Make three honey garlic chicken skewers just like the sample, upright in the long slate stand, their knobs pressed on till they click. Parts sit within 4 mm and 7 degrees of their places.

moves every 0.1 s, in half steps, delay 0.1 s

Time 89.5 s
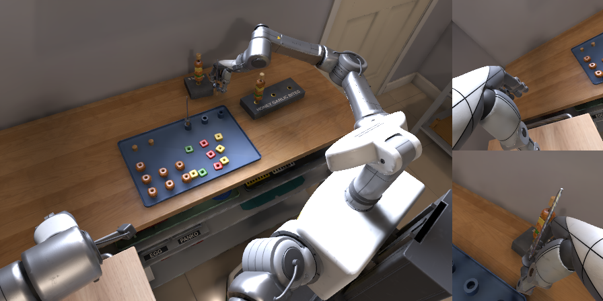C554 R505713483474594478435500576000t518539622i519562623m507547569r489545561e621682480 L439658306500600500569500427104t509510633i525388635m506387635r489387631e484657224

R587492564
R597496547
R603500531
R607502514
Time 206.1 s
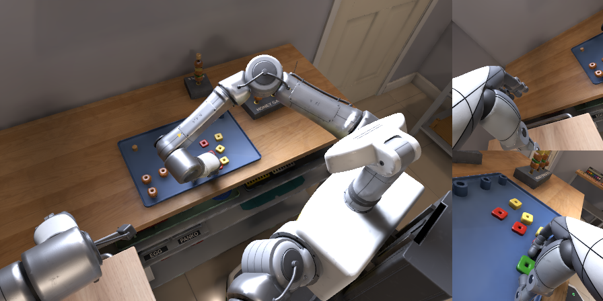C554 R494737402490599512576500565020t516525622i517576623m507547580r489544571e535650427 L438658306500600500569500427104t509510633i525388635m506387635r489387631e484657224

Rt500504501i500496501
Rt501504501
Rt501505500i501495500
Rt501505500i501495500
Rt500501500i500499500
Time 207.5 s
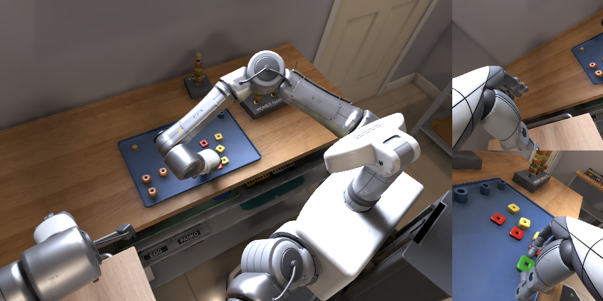C554 R495731402490599512575500566013t516530622i518571624m507547574r489544565e537645428 L438658306500600500569500427104t509510633i525388635m506387635r489387631e484657224

R558442553500478500500e559420536
R569450564500474500500t500504499i500496498m500500499e572434553
R576454572499470499500
R577456573500470497500
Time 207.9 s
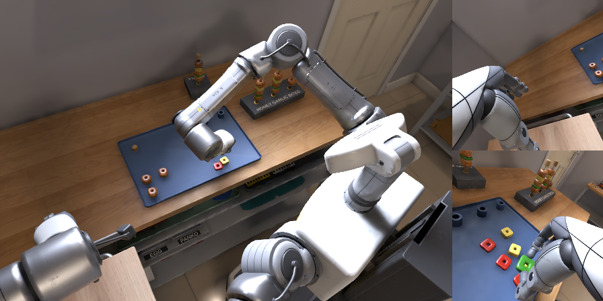C554 R505719413487599510564500577012t516530622i518571624m507547573r489545565e550629436 L439658306500600500569500427104t509510633i525388635m506387635r489387631e484657224

R577456573501470499500
R578456572501470499500
R578456572501470499500
R578456575501470499500e632470545
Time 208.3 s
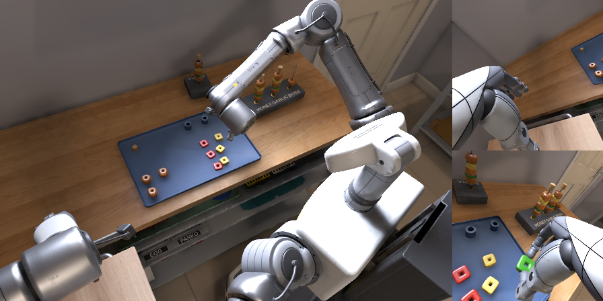C554 R521710429485599507545501589012t516530622i518571623m507547572r489545565e573619451 L438658306500600500569500427104t509510633i525388635m506387635r489387631e484657224

R578456575501470499500e642478539
R577456573501470499500e652494538
R577458573501470499500e662512537
R575462578501468499500e666524523
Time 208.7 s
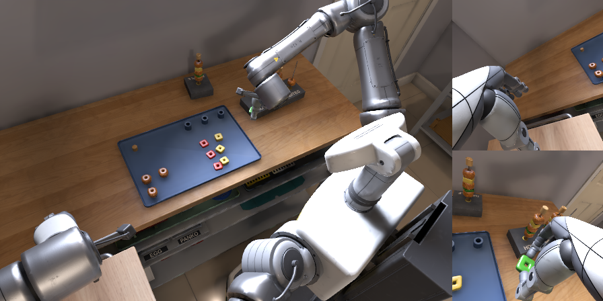C554 R538700445484599504523500597012t516530622i518571623m507547572r489545565e604615460 L438658306500600500569500427104t509510633i525388635m506387635r489387631e484657224

R575466580501468499500e668532507
R574468582500468500500e665542494
R571472584500468500500
R569480589501468499500
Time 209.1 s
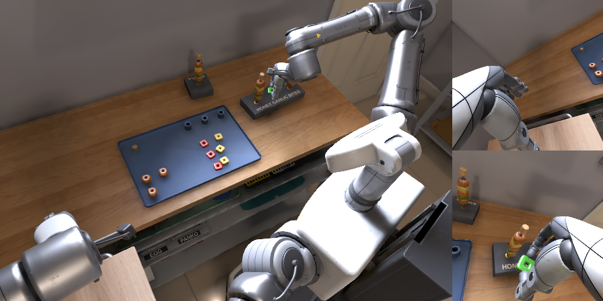C554 R553693462484599499499500600012t516530622i518571623m507547572r489545565e641622463 L439658306500600500569500427104t509510633i525388635m506387635r489387631e484657224

R567484593501468499500
R566488594501468501500
R563492594501468501500
R560496594501468501500
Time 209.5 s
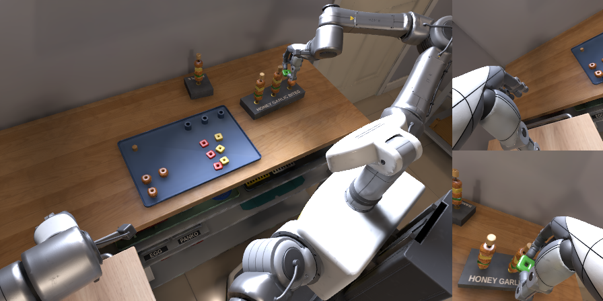C554 R567689482485599496475500597012t516530622i518571623m507547572r489545565e669635457 L439658306500600500569500427104t509510633i525388635m506387635r489387631e484657224

R553502592500468500500
R545504583501472499500
R535506566503478500500
R523504544501486501500
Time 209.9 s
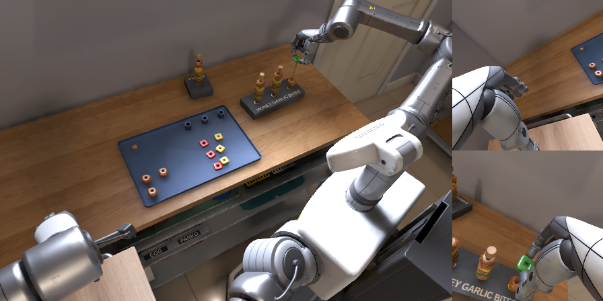C554 R578689501487599492453501588012t516530622i518571623m507547572r489545565e678641452 L439658306500600500569500427104t509510633i525388635m506387635r489387631e484657224

R514502525501492501500
R508500512
hold
hold
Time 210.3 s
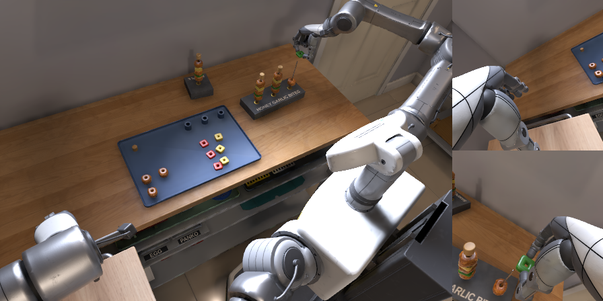C554 R582690509487599492447500585012t516530622i518571623m507547572r489545565e680642452 L439658306500600500569500427104t509510633i525388635m506387635r489387631e484657224

hold
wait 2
R499498496500498500500
hold
hold
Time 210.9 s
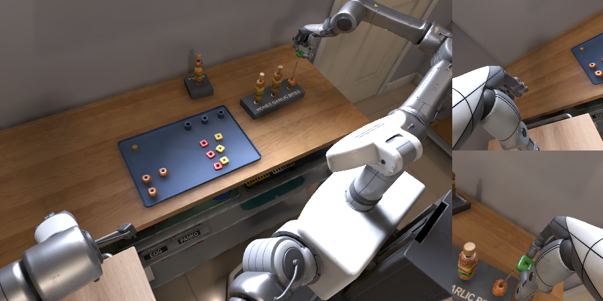C554 R581690508487599492446500584012t516530622i518571623m507547572r489545565e679642452 L439658306500600500569500427104t509510633i525388635m506387635r489387631e484657224

hold
R494508487
R488516478
R492518483
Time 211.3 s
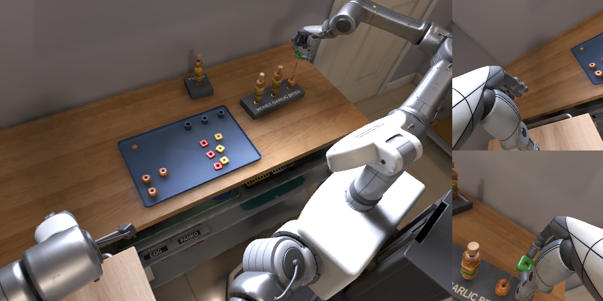C554 R580692507487599492446500584012t516530622i518571623m507547572r489545565e679642452 L439658306500600500569500427104t509510633i525388635m506387635r489387631e484657224

R499518493
R501520499
R501526499500500503500
R504534499495500507500
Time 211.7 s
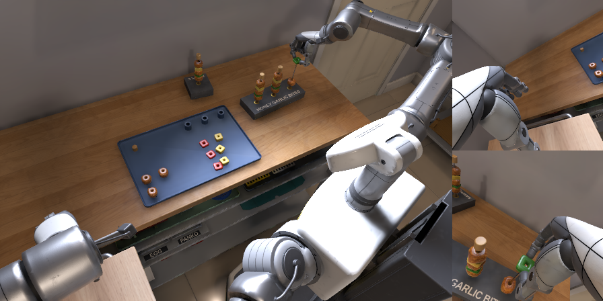C554 R579697505486599492446500584012t516530622i518571623m507547572r489545565e679643452 L439658306500600500569500427104t509510633i525388635m506387635r489387631e484657224

R504542499492500512500
R503554500489500518500
R504564502488500522500
R506564500492500515500
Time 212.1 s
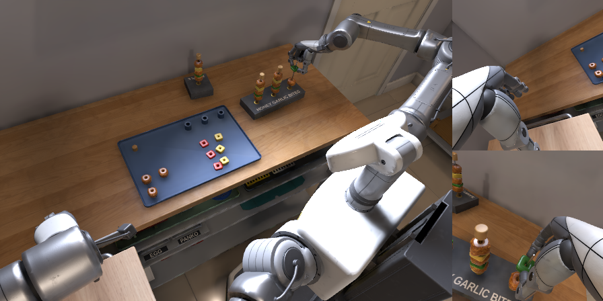C554 R579707505477596485446500584012t516530622i518571623m507547572r489545565e681644452 L439658306500600500569500427104t509510633i525388635m506387635r489387631e484657224

R504556499
R501538499500500503500
R500522497
R501508499
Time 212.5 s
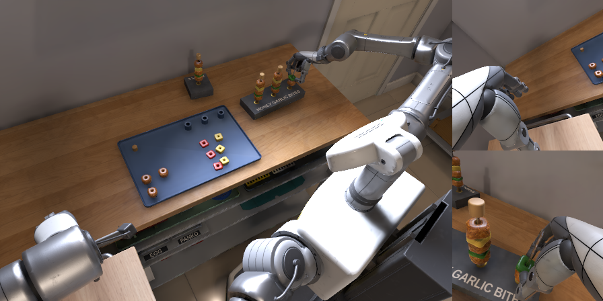C554 R580717505472594483446500584012t516530622i518571623m507547572r489545565e680646453 L439658306500600500569500428104t509510633i525388635m506387635r489387631e484657224

R501500499
hold
hold
R501500499t500502500i500499500
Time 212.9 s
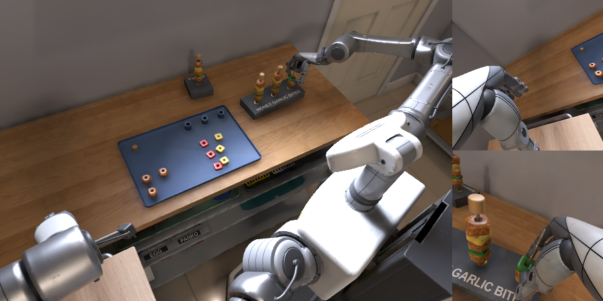C554 R580718505472594483446499584012t516530622i518571623m507547572r489545565e680646453 L439658306500600500569500427104t509510633i525388635m506387635r489387631e484657224

Rt500499500i500499500
R501502499i500501500
Rt500499500
Rt500499500i500501500
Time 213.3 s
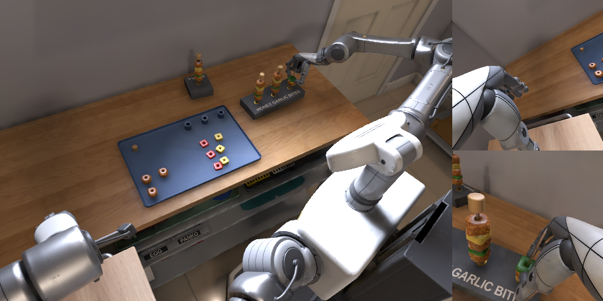C554 R580718505472594483446499584014t516529622i518572623m507547572r489545565e680646453 L439658306500600500569500427104t509510633i525388635m506387635r489387631e484657224

R501494499t500499500i500501500
R501476499t499495500i499505500
R501454499t499496500m500500504r500499503
R501426499m500500506r500499505
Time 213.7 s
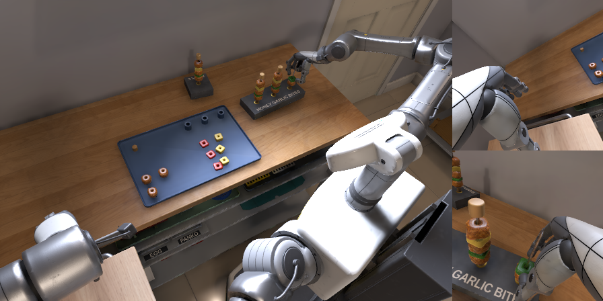C554 R580715505472594483446499584019t516526622i517575623m507547572r489545565e681646452 L439658306500600500569500427104t509510633i525388635m506387635r489387631e484657224

R499406496m500500506r500499505
R491400487
R480404472
R462430448m500500501r500500501
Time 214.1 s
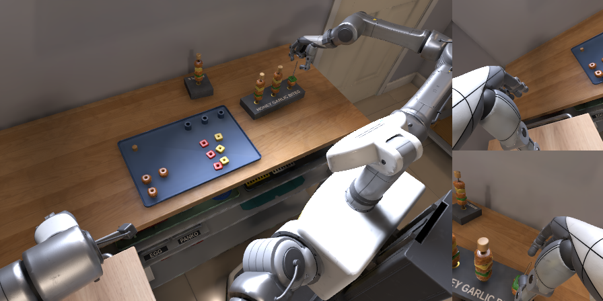C554 R578696503472594483446499584021t515524622i517577623m507547579r489543570e683645450 L439658306500600500569500428104t509510633i525388635m506387635r489387631e484657224

R446458425
R438478416
R435488413499502501500
R432498416
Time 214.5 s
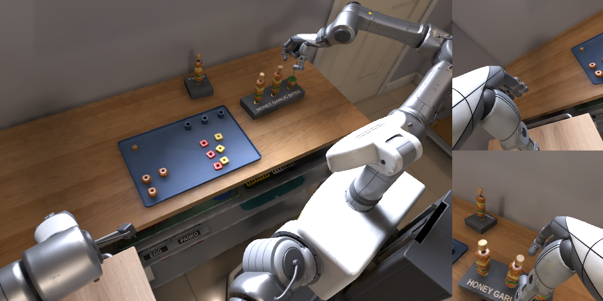C554 R567688488472595483447499585021t515524622i517577623m507547580r489543571e680643452 L439658306500600500569500428104t509510633i525388635m506387635r489387631e484657224

R431502417e445472531
R428506420
R426508421
R426516424
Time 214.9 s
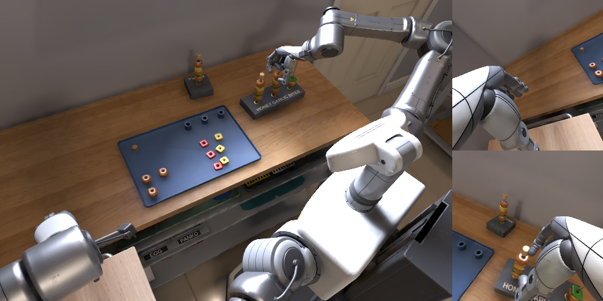C554 R551689470471594483447499585021t515524622i517577623m507547580r489543571e668637458 L439658306500600500569500428104t509510633i525388635m506387635r489387631e484657224

R423520427
R423522429e389468533
R423526432e381470526
R421530434499502501500e374476522
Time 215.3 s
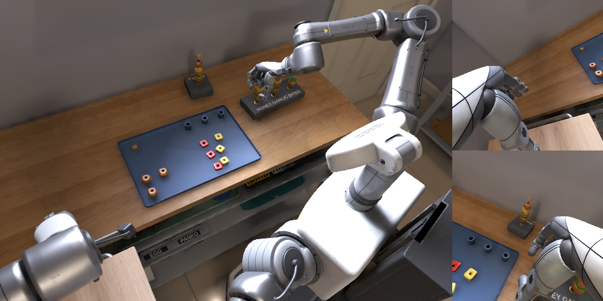C554 R534693454472594483447499585022t515524622i517577623m507547580r489543571e647631466 L439658306500600500569500427104t509510633i525388635m506387635r489387631e484657224

R421532436e370486515
R421534439e369492507
R421536439e368498500
R422536441
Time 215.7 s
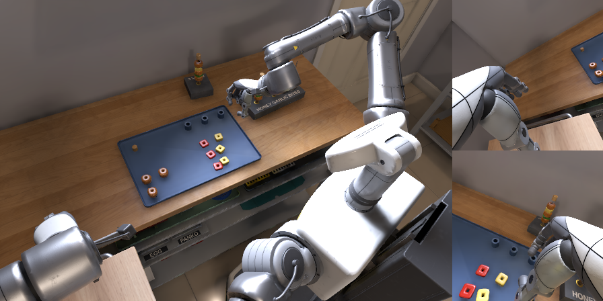C554 R516701441471594483448500585022t515524622i517577623m507547580r489543571e620627469 L438658306500600500569500428104t509510633i525388635m506387635r489387631e484657224

R422534441
R421534439
R421534439
R421536439e386520463
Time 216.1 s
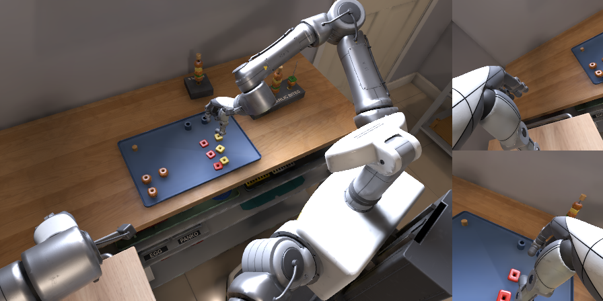C554 R499709427472594482448500585022t515524622i517577623m507547580r489543571e592629466 L438658306500600500569500428104t509510633i525388635m506387635r489387631e484657224

R422536441e392522458
R422536441499502501500e398528455
R421534442
R425532444
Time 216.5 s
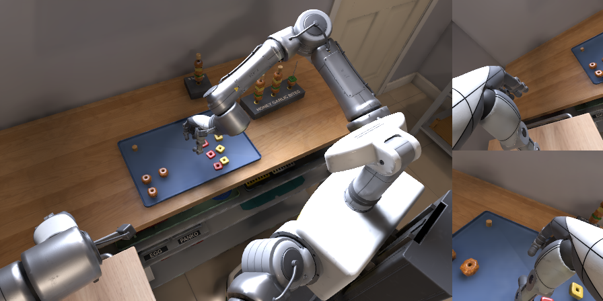C554 R481717414472594482449501586022t515524622i517577623m507547580r489543571e569634457 L438658306500600500569500428104t509510633i525388635m506387635r489387631e484657224

R432530448
R444524459
R459518470
R475510482
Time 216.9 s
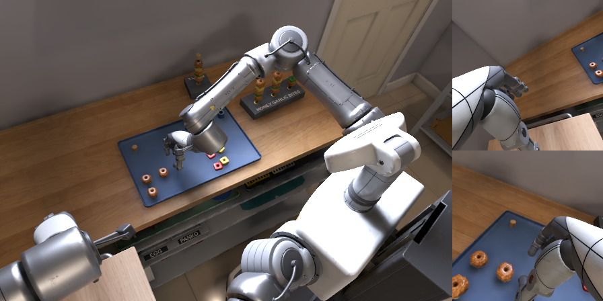C554 R467724403472594482449501586022t515524622i517577623m507547580r489543571e552641447 L438658306500600500569500428104t509510633i525388635m506387635r489387631e484657224

R486504491
hold
hold
hold
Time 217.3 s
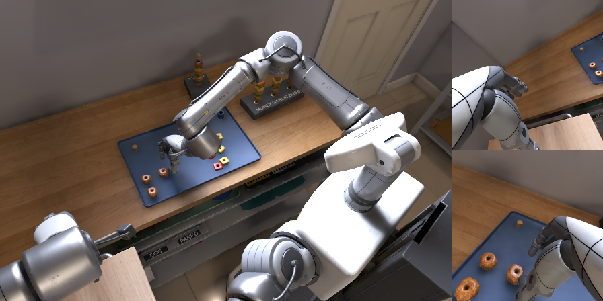C554 R464725401471594482449501586022t515524622i517577623m507547580r489543571e549643444 L438658306500600500569500427104t509510633i525388635m506387635r489387631e484657224

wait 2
R504498502
hold
R504498502
hold
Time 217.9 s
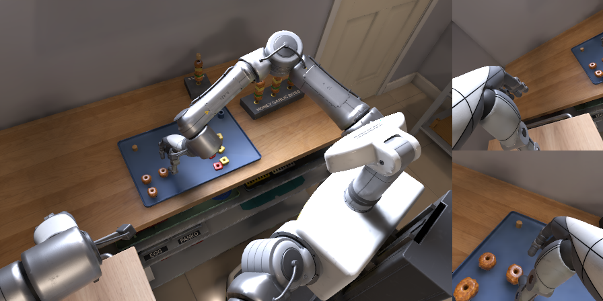C554 R464725402471594482449501586022t515524622i517577623m507547580r489543571e549643444 L438658306500600500569500428104t509510633i525388635m506387635r489387631e484657224

hold
R496516496501500501500
R492532491501498501500
R491540490
R490538492500498500500
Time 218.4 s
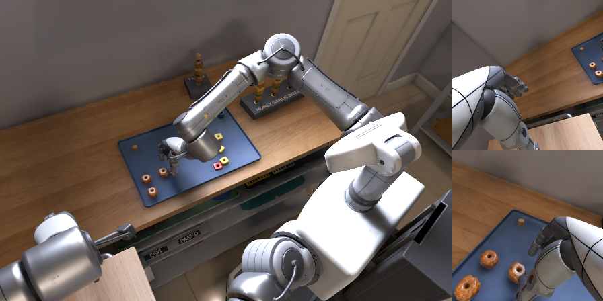C554 R463729401471594482448500586022t515524622i517577623m507547580r489543571e547645443 L439658306500600500569500428104t509510633i525388635m506387635r489387631e484657224

R493528493
R497514497
R501504499
hold
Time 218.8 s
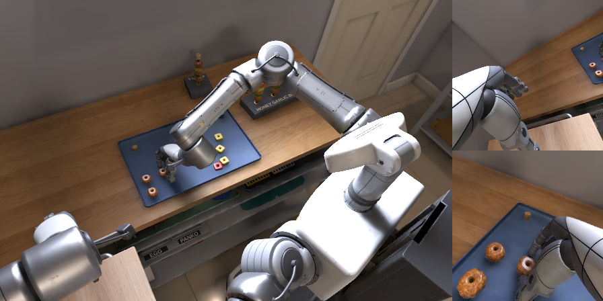C554 R461735400471594482447500585022t515524622i517577623m507547580r489543571e544650442 L438658306500600500569500427104t509510633i525388635m506387635r489387631e484657224

hold
Rt501504500i501497500
Rt501505500i501495500
Rt501505500
Rt501505500i500495500
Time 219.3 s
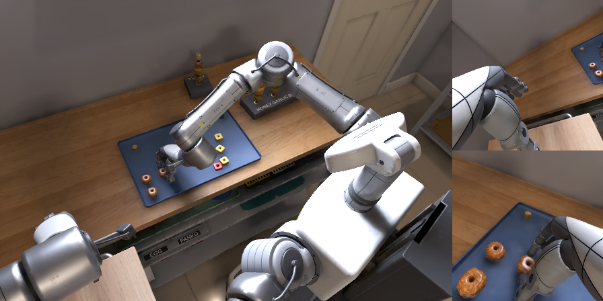C554 R461735400471594482447500585017t516527622i518574623m507547580r489543571e544650442 L438658306500600500569500427104t509510633i525388635m506387635r489387631e484657224

Rt500501500i500499500
Rt500503499i500497499m500500499r500500499
R503486500i500496498m500500496r500500497
R503466500t500505499
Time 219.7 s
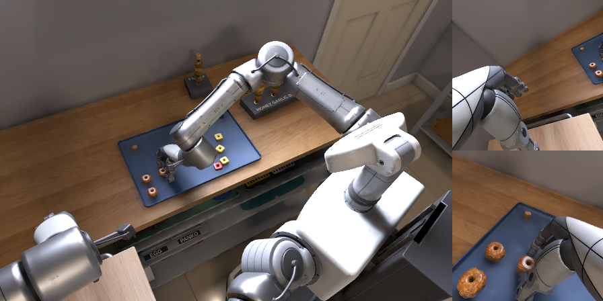C554 R461735400471594482447500585014t516529622i518572624m507547579r489543571e545650442 L438658306500600500569500427104t509510633i525388635m506387635r489387631e484657224

R510448505i501496499m500500497r500500497
R525436515t500504499m500500497r500500497
R545436532t500504499m500500497r500500497
R564444544t500504499m500500497r500501498
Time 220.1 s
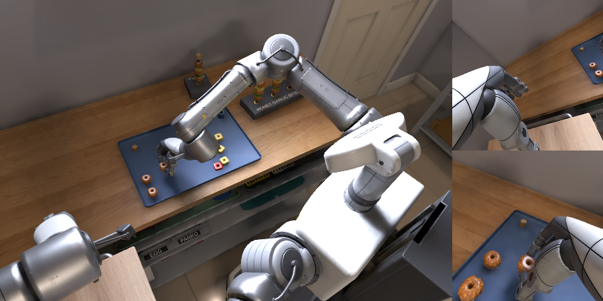C554 R463726401471594482448500585013t516530622i518572623m507547575r489543567e548644444 L438658306500600500569500427104t509510633i525388635m506387635r489387631e484657224

R578454556
R585460561t500504499m500501499r500501499
R587462561e592464549
R589462563
